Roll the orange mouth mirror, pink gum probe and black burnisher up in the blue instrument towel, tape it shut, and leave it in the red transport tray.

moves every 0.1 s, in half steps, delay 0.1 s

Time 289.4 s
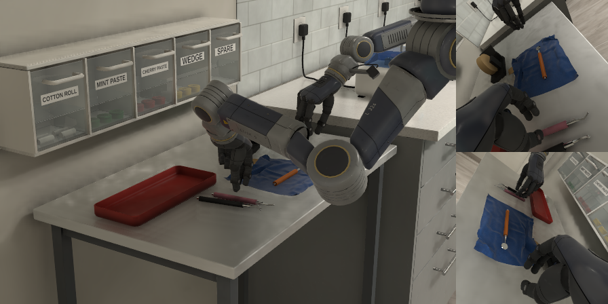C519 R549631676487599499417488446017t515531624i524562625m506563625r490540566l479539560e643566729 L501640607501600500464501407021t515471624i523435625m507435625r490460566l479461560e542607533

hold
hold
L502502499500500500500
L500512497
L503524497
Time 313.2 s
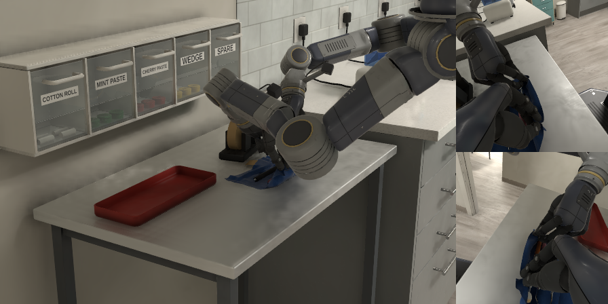C519 R539637650531593480440503420000t513539626i524546624m507550627r490543556l478542551e605576718 L526637627530593480452497412000t515458622i523446625m506446624r490457556l478458551e532602551

R468514522485498479500 L467510523486500478500
R465520524482498476500 L465518524486500475500
R473524520485500476500 L473522520486500478500
R482522513490500482500 L482522513489500483500
R490518506492500488500 L488518508492500488500
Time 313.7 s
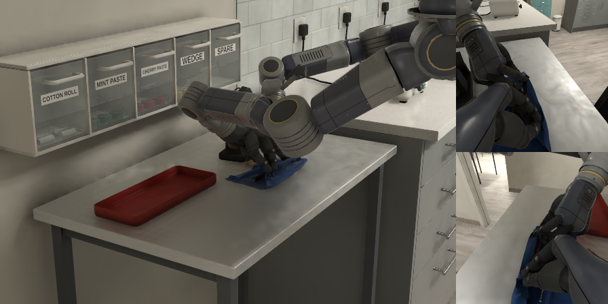C519 R532641655548582470441504419000t513539626i524546624m507550627r490543556l478542551e596582710 L518641632548583470451496413000t515458622i523446625m506446624r490457556l478458551e527596565

R495510504
L500502500
L502500499
Rt503519494i498496498m498492496
Rt502515496i499497499m499494497
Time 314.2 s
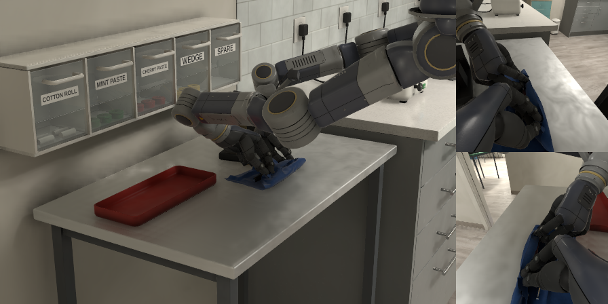C519 R531643656551580468442504419000t513539626i523546624m507550627r490543556l478542551e592584706 L517643633551580468451496413000t515458622i523446625m506446624r490457556l478458551e527594572

Rt502514496i499498499r500500501l500499501
Rr500499502l501499502 L504498499
Rr500499503
Rl501500502 L503498497
L503498497
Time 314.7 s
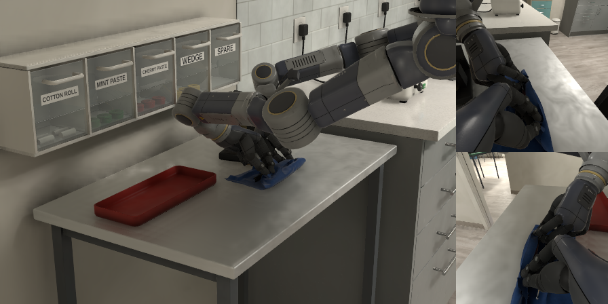C519 R531643656551580468442504419000t513538626i523546624m507550627r490542559l479541553e592584706 L517643633551580468451496413000t515458622i523446625m506446624r490457556l478458551e527594572

hold
hold
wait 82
R505498503t502514496m499495497 L499498493
R509496508t502507498i501504501m499501498r500500502l500500501 L497498490t501500500i500499500m500498500r500501502l500501501
R509490508t502496499i501513502m499510499r500498503l500500503e504490507 L497490490t500510501i501491500m500491501r500502506l501502505
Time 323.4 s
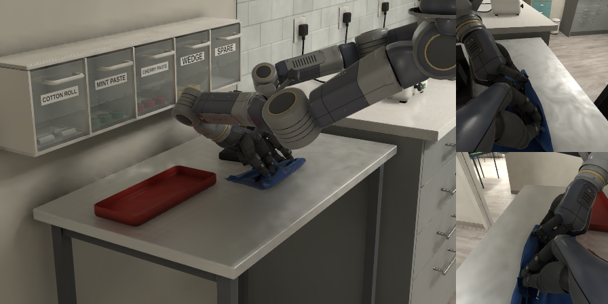C519 R531643656551580468442504419000t513538626i523547624m507550627r490542559l479541554e593584707 L517643632551580468451496413000t515458622i523446625m506446624r490457556l478458551e527594571

R510480505498500501500t502489498i500516501m499515499r500498504l501498505 L502478490t500515502i501487501m500487502r500504507l500501505
R523470496500506513500t501487498i500517500m500514499r500498504l500498504 L515470484512496505500t499514502r500502507l500501504
R540462485501510526500t500491499i500511499m500508500r500500502l500499503 L527466477523490512500e514532412
R549474477507506530500i500505500r500500502 L539474472523492517500i500498500m500498500r500499503l500500502e526536410
R549494471515502527500 L548494470517498523500e533538428
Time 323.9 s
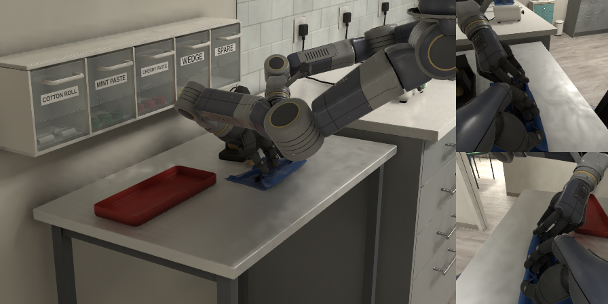C519 R536637656542584466438499421023t515528624i524566626m506566625r490539564l478539559e602582715 L519637629548585477454502411024t515472624i524434626m506434626r490460564l478460556e528598559

R537514476517498523500r500501501 L537516479514502525500e533534446
R517528489518498521500r500501501 L516528491512502527500l501500501
R494526502517498520500 L495524504509502523500
R479514512514498517500e492490499 L480514514508502519500
R473504518512498514500e485486497 L473504520509502516500l500501501
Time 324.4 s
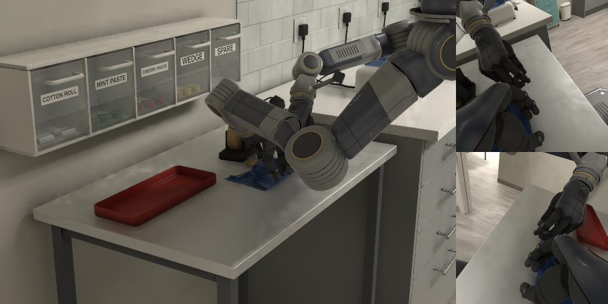C519 R542641653521596480439497421024t515527624i524567626m506566625r490540566l478539560e612580721 L524641625527596488453502412026t515474625i524433626m506433625r490460566l479460558e536606546

R470500520512500511500 L470500520507500515500
R469498519512500511500 L470500520506500516500
R470500517510500512500 L470498520506500516500
R471500519509500511500 L471498519506500513500
R473500518508500509500 L473500518506500510500
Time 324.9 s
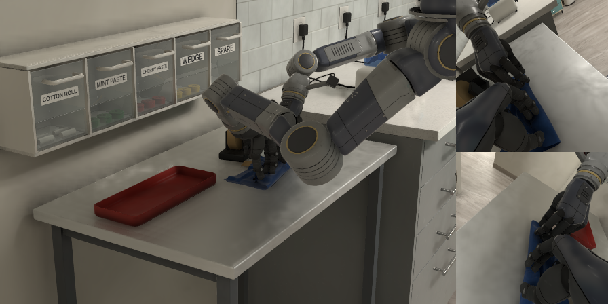C519 R533642658510599491440499420024t515527624i524567626m506566625r490540566l478539560e609577720 L515642631512599494453501412026t515474625i524433626m506433625r490460566l478461559e534604549

R476492521509500511500 L473492518506500513500
R478482524510500512500e495478504 L471482519506500516500
R474480535509500511500 L464480525505500512500
R468486543 L453486532
R474492535 L461492525
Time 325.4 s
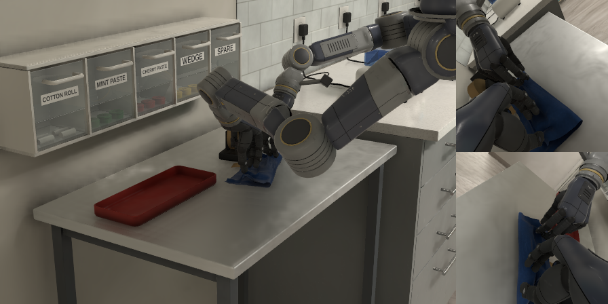C519 R525640666500600499440500420025t515527624i524567626m506566625r490540566l478539560e607574720 L506640637501600500452500412026t515474625i524433626m506433625r490460566l478461559e531601553

R489498515
L500498500
hold
hold
hold
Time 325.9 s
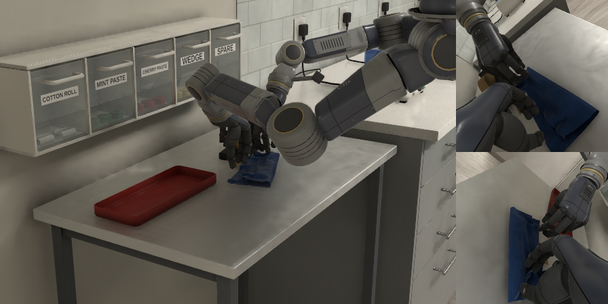C519 R521639670500600500440500420024t515527624i524567626m506566625r490540566l478539560e606575719 L501639641501600500452500412026t515474625i524433626m506433625r490460566l478461559e528598557

R501500502
R501500502 L500500500
hold
hold
R506498500491492511500t500499500i500501500m500502500 L521498488515494496500t500501500i500499500m500499500e515520471
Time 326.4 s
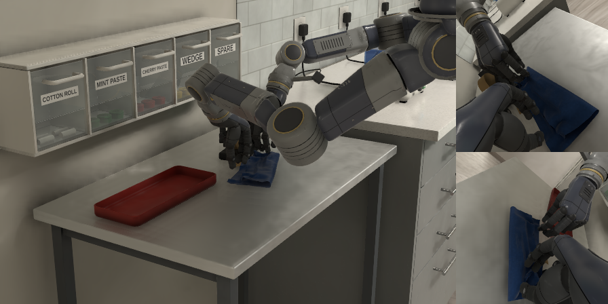C519 R521639671500600500440500420024t515527624i524567626m506566625r490540566l478539560e606575719 L500639641501600500452500412026t515474625i524433626m506433625r490460566l478461559e528598558

R508496501483484523500t500494500i500506500m500506500 L539496478528488490500t500505500i500495500m500495500
R511496501479482525500 L545496472532484488500
R511496501479480525500 L546494474531484487500
R508500504478480527500 L545496475531484487500
R507502502479482525500e520550483 L542500475531484487500
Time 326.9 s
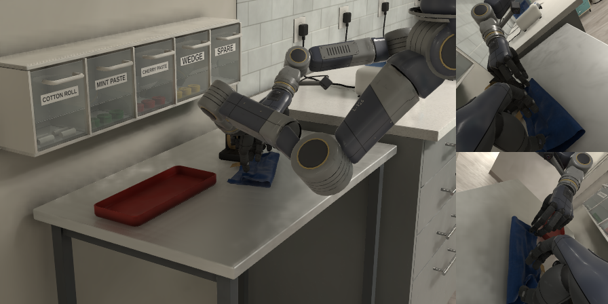C519 R522638670484597484453478414036t515522624i524572626m506572625r490540566l478539560e615587719 L510638637508597522463524410035t515478625i524428626m507428625r490460566l478461559e540610545

R508504501481482524500 L539504478528486490500
R508506501484484521500 L533510483523488491500
R506518500489490512500 L521520490513494494500
R503528500 L507528496
R502526499 L502526499
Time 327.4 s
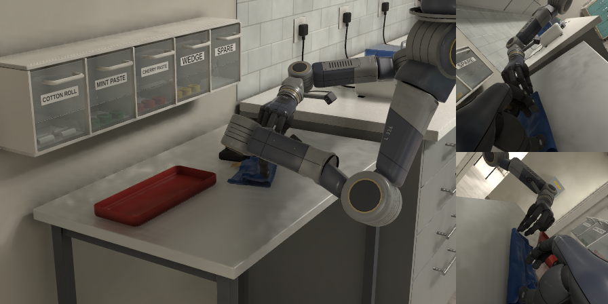C519 R523640670469588465472456414036t515521624i524573626m506572625r490540566l478539560e619599714 L519640633512588545477547415036t515479625i524428626m507428626r490460566l478461559e561624541

R502516499 L502516499500500500500
R502506499 L502506499
hold
hold
hold
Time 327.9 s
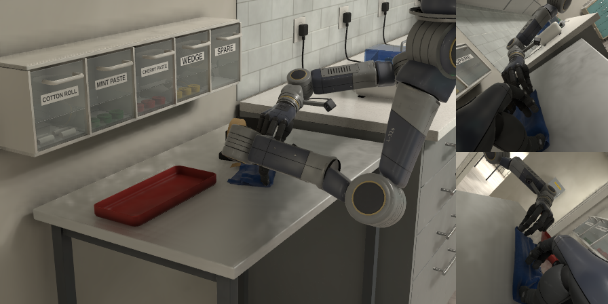C519 R523644670469588465473456414035t514522624i524573626m506572625r490540566l478539560e619600713 L519644633512588546477547415035t515478624i524428626m507428626r490460566l478461559e562624542

R502502499 L500502500
R502504499 L500504500t501502500
R506504495500502500500t501498501 L500504497
R514502491e514502504 L503504495499502498500
R519502489500504500500t502497501e521504506 L504502492499504498500e491496492
R521504488498506501500e528510502 L505502490500506500500t500505501
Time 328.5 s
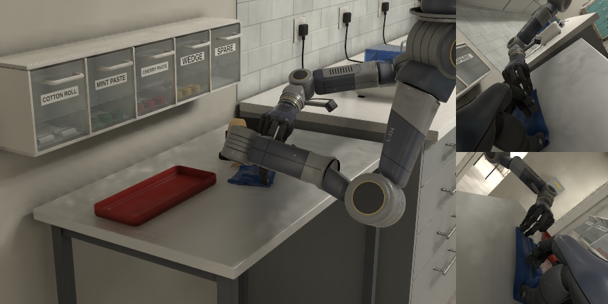C519 R524644670469588465472457414034t513523624i524573626m506572625r490540566l478539560e620601713 L518644632512588545477547415033t515476624i524428626m507428626r490460566l478461559e562624542

R524504485498506501500t503496501 L504502489500508500500
R525502484498508501500t504495501 L502502487500508500500t500506501
R527502482497508500500 L502502487500508500500t500507501
R524502482497508500500t504495501 L504502489500508500500
R517502489t504495501 L504502492t500508501
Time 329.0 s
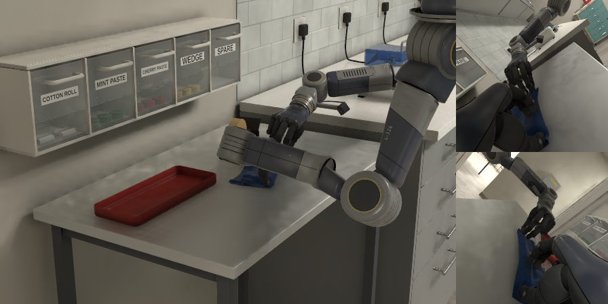C519 R530644666465588467467455417034t514523624i524573626m506572625r490540566l478539560e629604714 L519644629515588544471547416033t515476624i524428626m507428626r490460566l478461559e560623540

R508504494t504494501
Rt504494500
R503504497 Lt500508501
hold
Rt504495501 Lt500509501
R505504496 L503502497500502500500
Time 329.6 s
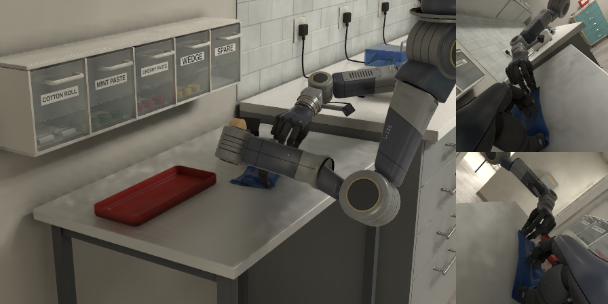C519 R531644665464587467465455418036t515522624i524573626m506572625r490540566l478539560e632605713 L519644629516588544469547417034t515477624i524428626m507428626r490460566l478461559e559623540

R514504491500504500500t504494501 L505504493502504499500
R524504482500508500500 L505504490500508497500t501509501
R529504478497510500500e536510496 L505504488499510498500
R527504480497508500500 L505504488500510500500
R526506481497508500500 L507506489500508500500
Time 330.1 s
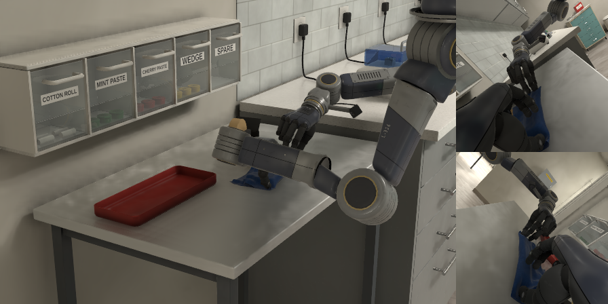C519 R535644663462587469461454420036t515522624i524573626m506572625r490540566l478539560e637606713 L520644627519588543465547419035t514478624i524428626m507428626r490460566l478461559e558622540

R524506479497508500500 L505506490500508500500
R524504479500508500500 L505506490500508500500
R521504482500506500500 L504506492499506498500
R518504484497506500500 L505506493499506498500t502509501
R517504486t504494501 L505506493500506500500
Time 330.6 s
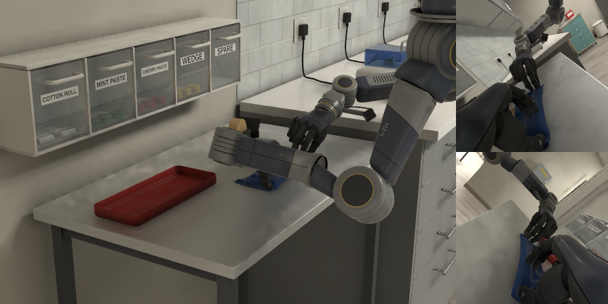C519 R541644658459587471456454423036t515522624i524573626m506572625r490540566l478539560e645608711 L521644625522588542460547422035t514478624i524428626m507428626r490460566l478461559e556621540

Lt503510500
L503504497
R502496496 L503496497
R503484497t504494501e496486511 L502484499
R497468503503502495500 L496468501494500502500t501506501
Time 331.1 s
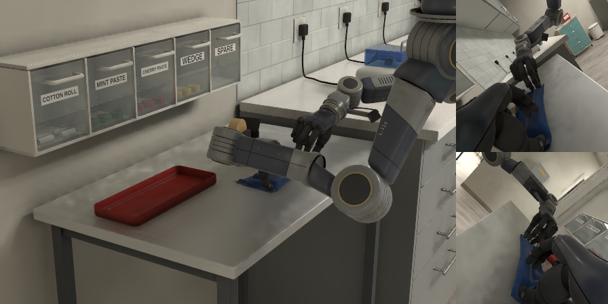C519 R543643657459587471455453424037t517520625i524573626m506572625r490540566l478539560e647608711 L521643625523588541457547423039t516482624i524428626m507428626r490460566l478461559e555621540

R491458508508502488500t498502500 L491458505490500506500t499497501
R481470518514502480500t497504500 L479470512481500511500t498492500
R471486525519504470500t497505499 L470484517472500516500e437454506
R465492527521504466500t498503499 L467492520466500518500t499495499
R466492528523504468500 L466494521466500518500
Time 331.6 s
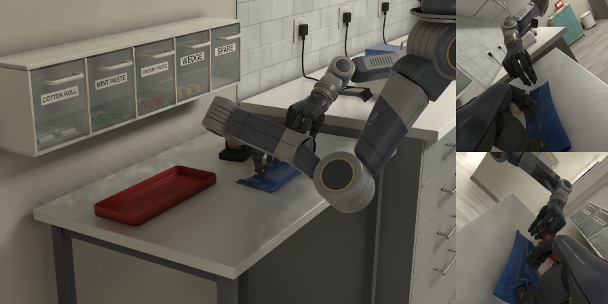C519 R539637661473594481447469421038t516520625i524573626m506572625r490540566l478539560e636593721 L517636627516595527454532417038t515481625i524428626m507428626r490460566l478461559e545613540

R468494527524504467500e410420508 L467494520469500519500
R471494525522504471500e415432496 L470494517470500517500
R482494516514502483500e449462493 L482496510481500511500
hold
hold
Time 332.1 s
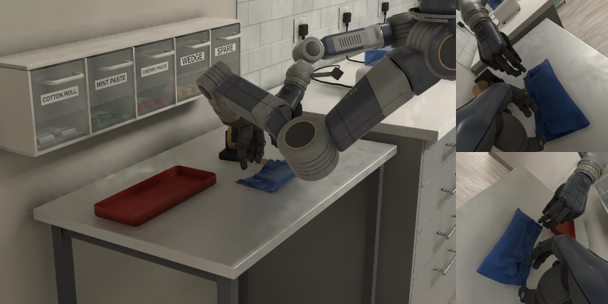C519 R531636668500600500440500420036t515521624i524573626m506572625r490540566l478539560e615574723 L507636631501600500452500412036t515479624i524428626m507428626r490460566l478461559e532601547

hold
R502500499500500500500
R502500499 L500500500
R496508495500494500500t500504500i500494500m500495500 L498508504500502500500t500496500i500505500m500505500
R487520490500484500500 L498522513501506502500
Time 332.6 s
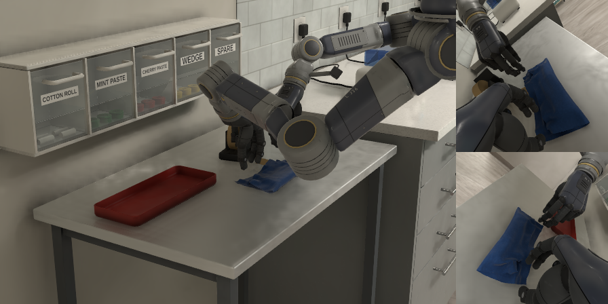C519 R531635668500600500440500420036t515521624i524573626m506572625r490540566l478539560e614574723 L507636631501600500452500412036t515479624i524428626m507428626r490460566l478461559e532601547

R480530488499476498500t500504500 L494532518501508502500t500496500
R477532488500474500500t500501500 L491536521500508500500i500502499m500502499
R484532490500480500500t500505499i500497499m500497499r500500499l501500499 L494532515500506500500t500493499i499504499m500504499r500500498l500500499
R495532494t500501500i500499500m500499500r500499500l501500500 L500528506t500499500i500501500m500501500r500501500l501500500
R503526497t500504499i500496499m500497499r500500499l500500499e495510494 L503522500t500496499i500502500m500502500r500500499
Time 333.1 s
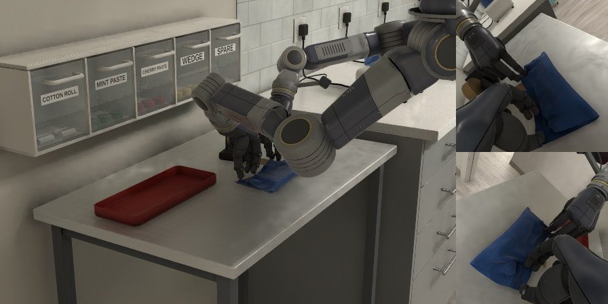C519 R526643666501600500456500410026t515526624i524566626m506567625r490540566l479539559e606581718 L505644635501600500446500416024t515473624i524434625m506434625r490460566l478461559e531601552

R504516499t500499500i500502500m500501500r500500501l500500501 L504514499t500502501i500498501m500498501r500500501l500500501
Ri500502500 L503506500i500498500m500498500
R501504502t500499501 L502504499
R500504500i500503501 Lt500503500i500498500m500498500
Lm500499500
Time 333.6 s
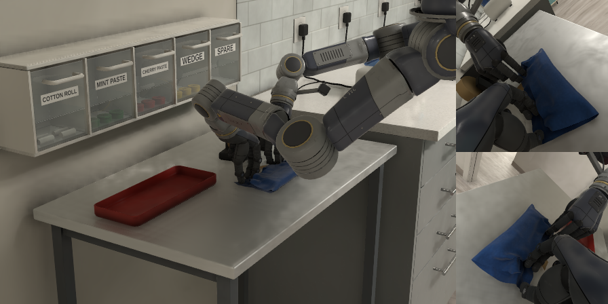C519 R526647666500600500457500410023t515527624i524565625m506566625r490540566l479539560e606582717 L505647635500600500446501416023t515472624i524433625m506433625r490460566l478461560e532603553

Rt499499501i500503501 Lt500503500
Lt500503501
Rt499505500i500496500m500496500 L502504499t500498500i500504500m500504500
R502506499t499506500i500494500 L501506502501500502500
R500508497m500496501 L503506503t500497500i500504500m500505500
R500508494t500506500i500494500m500496501 L504506505i500504500m500505500
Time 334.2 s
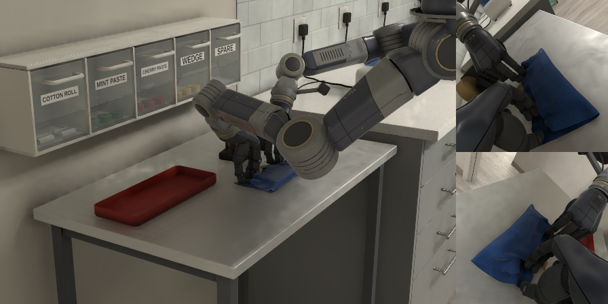C519 R526647666501600500457500410018t515530625i524562626m506563625r490540567l479539560e605582717 L505647636500600501446501416021t516472624i524437625m506436625r490460566l478461560e532603553

R498508494500500503500t500507499i500494500m500495500 L504506505501500502500t500496500i500504500m500505500
R498508494t500508499i500494500m500494500 L505506503t500495500i500504500m500505500
R499508493501500502500t500508499i500494500m500494500 L505506503501500502500i500504500m500505500
R500508494501500502500i500494500m500495500 L505506503t500494500i500504500m500505500
R502508496t500505500i500494500m500494500 L505506503503500500500t500494500i500504500m500505500
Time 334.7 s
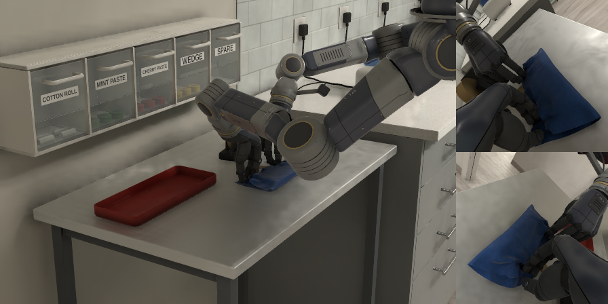C519 R525647664499600501457500410002t515537625i523553626m506555626r490540567l479539560e605582716 L506647637498600501446500416013t515471625i524442625m506444625r490460566l478461560e532603553

R502506496501500502500t500505500i500495499m500494500 L507506505t500493500i500504500m500505500
R500506494t500505500m500494500 L507508505501500502500t500492499i500505500m500505500
R499508496501500502500t501508499i500497499m500495499 L505508506501500502500t500491499i500505500m500505500e502500499
R499508496501500502500 L507508505t500491499i500505500m500505500e500498497
R499508496501500502500t501509497i499496499r500500499l500500499 L505508503503500500500i500505499
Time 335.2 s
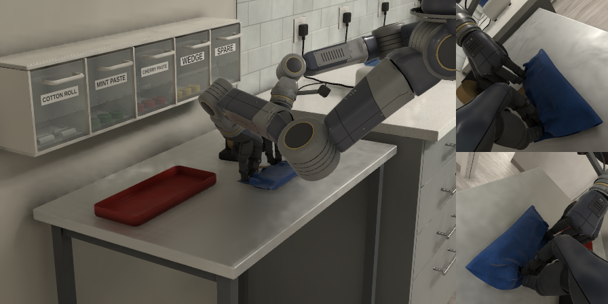C519 R525646663498600502457501410000t515538626i524549625m507550626r490540567l479539560e604582716 L507647638496600502446500416000t514465625i524449626m507451626r490460566l478461560e533603553

Rt501514496i498494498m499494497r500500497l500500497 Lt501492499
R500508497t501516494i497493497m499493496l501500497 L504508502t501490499
R500508497498500501500r500500497 Lt501489499
R502508499r500500497l501501497
Rt502516495r500500497 Lt501489496i499502499m499505497
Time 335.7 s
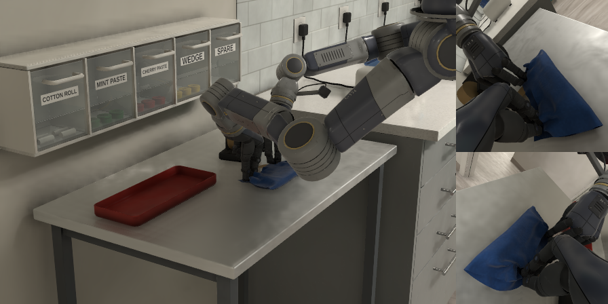C519 R524646662497600502457500410000t514538626i524547625m507549626r490540563l479539557e604582716 L507646638495600503446500416000t514463627i524452625m507451627r490460566l478461560e533603552

Rr500500497l500500498 Lt501483495i498505498m499507496r500500497l501500498
Rr500500497l500500498 Lt502481494i498506497m498508495
Rl500500498 Li498506498r500500497l501499497
Rr500501497l500501498 Lr500500497l501500497
Rl500501498 Lr500500497
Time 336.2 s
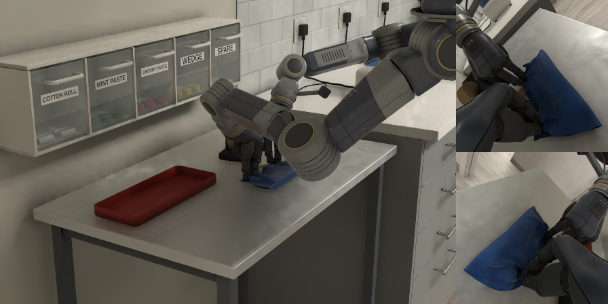C519 R524646662496600502457500410000t514538626i524547625m507549626r490540559l479540553e604582716 L507646638496600503446501416000t514462626i524452625m505451626r490460563l479460557e533603552

Lr500500497l500500498
Rr499501499l500501499 Lr500500497l500500498
Ll500500498
Rr500501499 Lr500499497l500499498
R503506500501500502500r500502499 L503508500500500500500l500499498
R504496499504504505500 L506494498503498503500
R507484496506508510500 L509480495505498509500r499499499l500499499
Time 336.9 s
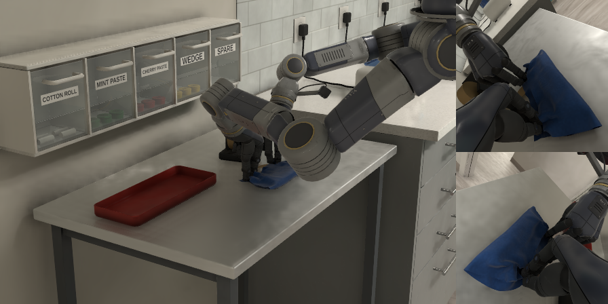C519 R525646662496600503457501410000t514538626i524547625m507549626r490542556l478542551e604582716 L507646638495600503446500416000t514462626i524453625m505451626r491459557l479460552e533603552

R512478492509508516500 L512474492510498515500
R516480491511506519500e521474519 L518478490514496520500r499499499l500499499
R516484491512506521500e516472515 L518484487515496521500r500498499
R514488491512508524500 L517486489515498521500
R515492490514508525500 L517490489514498522500
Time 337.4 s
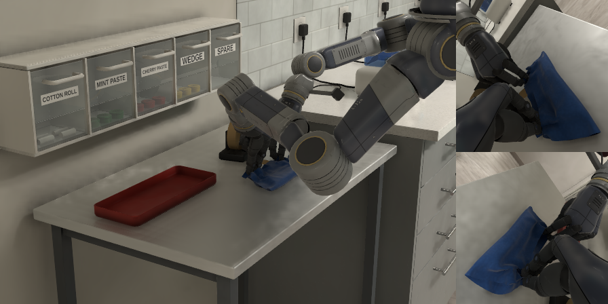C519 R527642661482598512451502413000t514538626i524547625m507549626r490543556l478542551e610576721 L510642637481597513449501414000t514462626i524453625m505451626r490458556l478458551e539608544

R519494489515506527500 L519494489515498524500
R522496486515504527500 L522494486518498527500
R521496485513504528500 L522494486518498527500
R517496489512506527500 L521496488515498521500
R515500493511506522500 L517500489513500518500e558526485
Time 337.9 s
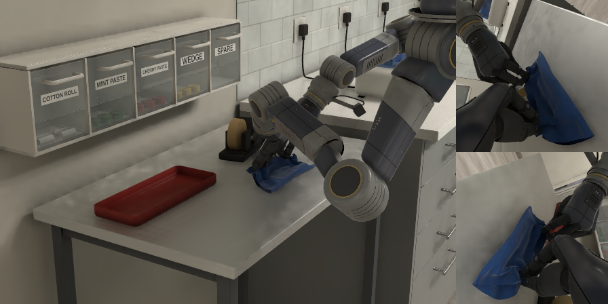C519 R530640659459588526446499416000t514538626i524547625m507548626r490543556l478542551e617580723 L514639634458587527450502413000t514462626i524453625m505451626r490457556l478458551e554618536

R510502494511504519500 L514504491511500517500e558522488
R510502494510504518500 L514504491510498515500e559522495
R509502495508502512500 L510502494508498509500e541516499
hold
hold
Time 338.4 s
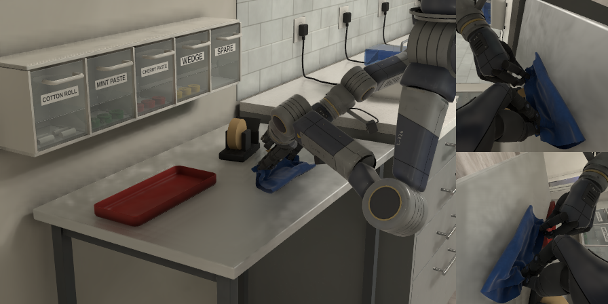C519 R533640657446577534443497418000t514538626i524547625m506548626r490543556l478542551e626595719 L517639632446577535451505413000t514462626i524452625m505452626r490457556l478458551e570625534

R500500500500500500500 L500500500
hold
hold
hold
hold
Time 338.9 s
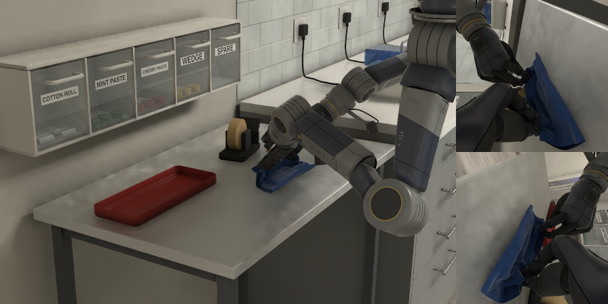C519 R533640657446577535443497418000t514538626i524547625m506548626r490543556l478542551e627595719 L517639632446577535451505413000t514461626i524452625m505452626r490457556l478458551e570625534

hold
hold
hold
hold
hold
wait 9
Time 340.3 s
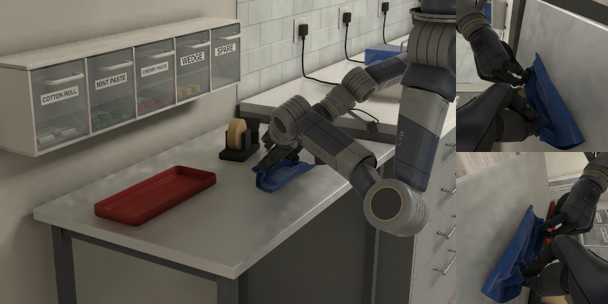C519 R533640657446577535443497418000t514538626i524547625m506548626r490543556l478542551e627595719 L517639632446577535451505413000t514461626i524452625m505452626r490457556l478458551e570625534

hold
hold
hold
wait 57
R507502496505500509500 L506502492505500509500
R515504496510502518500 L511506488510500518500
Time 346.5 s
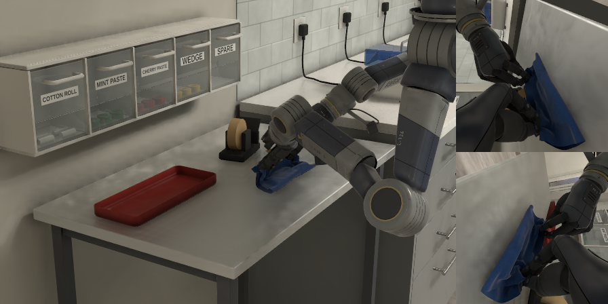C519 R533640657446576535443497418000t514538626i524548625m506548626r490543556l478542551e627595719 L517639632446576535451505413000t514461626i524452625m505452626r490457556l478458551e570625534

R518502493510502521500 L514504488512500521500
R518502493511502522500 L512504487512500521500e553500479
R519510494516502525500 L514510486516500525500e532476439
R521514490519500529500 L518516484519502529500e509454411
R515508490512500521500 L515514487511500519500e498462436
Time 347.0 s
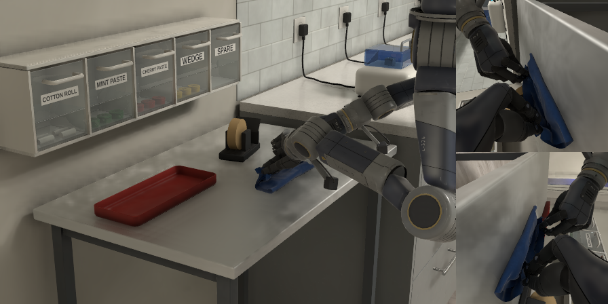C519 R537642656432558544443494418000t514538626i524548625m506548625r490543556l478542551e641609710 L520641629431557544450505414000t514461626i524452625m505452626r490457556l478458551e585625527

R506502495 Le498484479
hold
hold
hold
hold
